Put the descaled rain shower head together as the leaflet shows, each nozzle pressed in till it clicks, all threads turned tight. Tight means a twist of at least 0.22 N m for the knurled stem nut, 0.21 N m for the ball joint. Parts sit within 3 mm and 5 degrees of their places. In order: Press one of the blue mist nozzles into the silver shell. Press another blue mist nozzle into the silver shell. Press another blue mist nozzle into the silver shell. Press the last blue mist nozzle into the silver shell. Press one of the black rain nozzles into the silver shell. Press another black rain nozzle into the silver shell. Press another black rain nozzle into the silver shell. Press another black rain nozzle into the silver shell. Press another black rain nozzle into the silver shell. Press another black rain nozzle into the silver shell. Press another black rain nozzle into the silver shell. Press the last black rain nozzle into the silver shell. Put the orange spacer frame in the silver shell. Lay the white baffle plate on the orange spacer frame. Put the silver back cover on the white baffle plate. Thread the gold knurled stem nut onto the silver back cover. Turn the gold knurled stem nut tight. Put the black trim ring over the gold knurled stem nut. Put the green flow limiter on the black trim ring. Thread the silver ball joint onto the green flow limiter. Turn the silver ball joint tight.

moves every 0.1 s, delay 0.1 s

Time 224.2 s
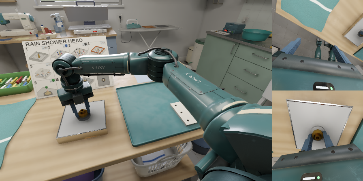C536 R445601341500600501585499552035e519543333 L386553282500600500583500556110e378517209 E465536

R500499499501550500500
R500499499500562500500e501496500
R500499499499562500500
R500499500500562501500
R500499500500562501500
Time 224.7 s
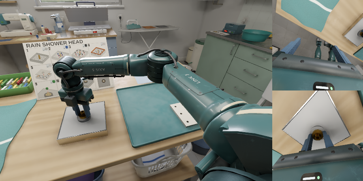C536 R445603341500600501594500467035e519544333 L386555282500600500583500556110e378517209 E465536

R500499500500562500500
R500499500500562501500
R500499500500562501500e501495499
R500499500500561500500
R500499500500562500500
